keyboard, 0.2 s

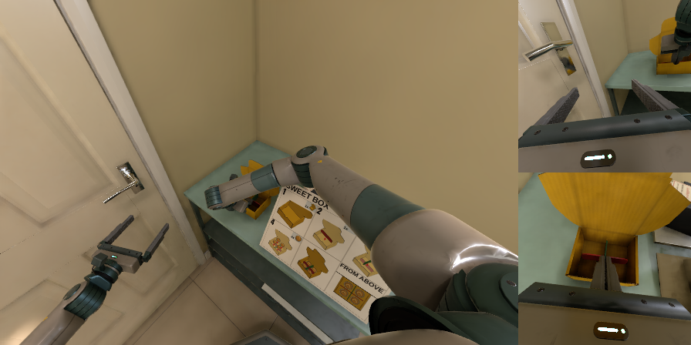R -45 715 556, 40 75 53, 79 1 -61, 2. L -408 625 382, 16 18 97, 98 11 -18, 128. Base. Camera 756, 0 69 72, 100 0 0

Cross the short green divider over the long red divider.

R> r4 w1 x2
